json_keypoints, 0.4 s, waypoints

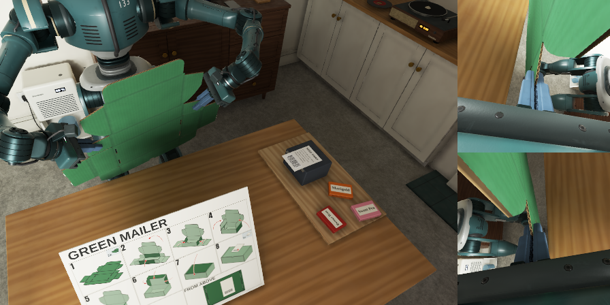R 513 -158 1057, -34 70 -63, 93 15 -33, 2. L 473 157 1063, -24 -71 -66, -94 1 33, 2. Base. Camera 1191 -118 1688, -59 33 -74, 45 89 4
{"right": {"points": [553.2, -241.6, 1133.0, 502.5, -159.7, 1060.6, 523.0, -156.5, 1053.2]}, "left": {"points": [501.1, 241.9, 1143.0, 462.2, 157.0, 1066.9, 482.9, 156.9, 1059.6]}, "base": [0.0, 0.0, 0.000]}

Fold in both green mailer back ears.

{"right": {"points": [566.8, -245.0, 1097.3, 514.2, -161.4, 1028.4, 532.6, -159.7, 1019.4]}, "left": {"points": [540.1, 243.2, 1103.3, 494.1, 157.8, 1032.0, 512.5, 157.7, 1023.1]}, "base": [0.5, -0.4, 0.000]}
